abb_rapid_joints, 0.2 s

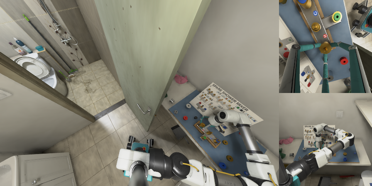R joints 76 100 -72 102 -87 89 103, 359 -547 934, 0 0 -100, 19 98 0, 36, tips 0 -24 198, 21 13 199, -21 12 199. Torso joints 322. Base. Camera 91 -2 1831, 50 8 -86, 15 -99 -1
MoveAbsJ [75.6,100.5,-72.4,101.9,-87.3,89.4,102.8], vmax, fine, tool0;
g_MoveTo 36.1;
Set_thumb [0.0,-24.4,198.1];
Set_index [21.0,12.9,198.7];
Set_middle [-21.2,12.0,199.0];
Set_torso [321.9];
Set_base [0.0,0.0,0.0];

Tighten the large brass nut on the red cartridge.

MoveAbsJ [74.3,100.5,-71.3,101.8,-87.0,89.3,143.1], vmax, fine, tool0;
g_MoveTo 21.2;
Set_thumb [0.0,-12.4,194.2];
Set_index [4.0,2.9,192.2];
Set_middle [-3.7,2.0,192.0];
Set_base [0.0,0.2,0.0];
